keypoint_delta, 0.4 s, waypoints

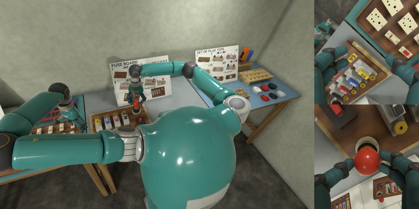R -87 741 718, 0 100 -4, -98 0 18, 37, tips 0 -28 145, 12 27 147, -12 26 146. L -364 685 481, -1 100 0, -88 -1 47, 61, tips 0 40 145, 12 -39 146, -12 -38 146. Base. Camera 856, 4 72 69, 100 -6 0

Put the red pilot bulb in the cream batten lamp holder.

R498496494485501511520501509t500518494i500487496m500487496 L500500500496500502504500498t500501500i500500500m500500500 B500500500
